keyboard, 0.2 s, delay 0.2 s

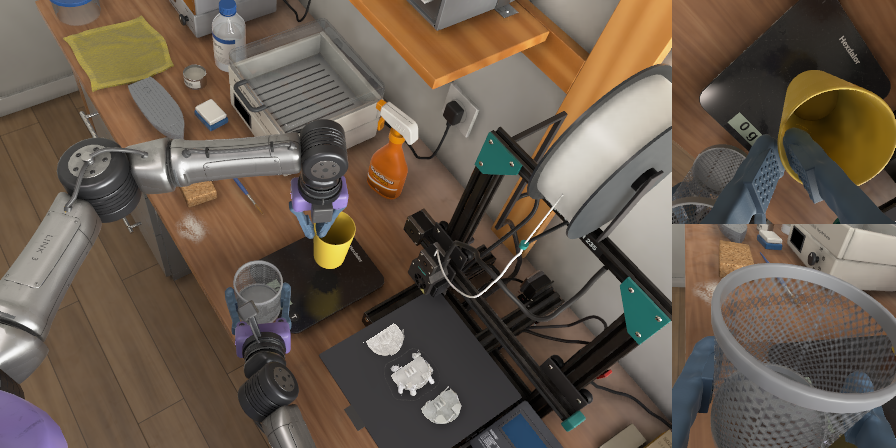R -40 1005 493, -14 35 93, 99 0 14, 81. L 52 917 583, 1 100 0, 99 -1 14, 3. Camera 1090, 8 84 54, 100 -10 0

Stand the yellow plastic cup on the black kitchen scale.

R> x13 L> f15 x3
